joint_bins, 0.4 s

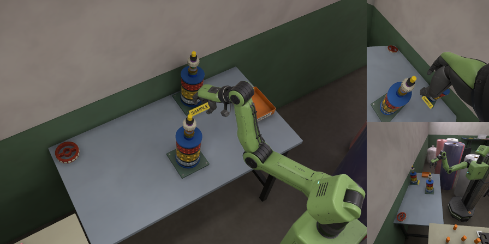R joints 72 -9 87 -111 -5, 661 -67 418, 20 3 -98, 96 20 20, 29, tips 15 16 125, 15 77 126, 6 43 74, -10 40 66. Torso joints 583. Base. Camera 41 610 1590, 43 -40 -81, -66 -75 2

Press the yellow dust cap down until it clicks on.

118 133 174 119 125 84 128 128 128 128 128 128 128 128 128 128 128 128 128 128 128 128
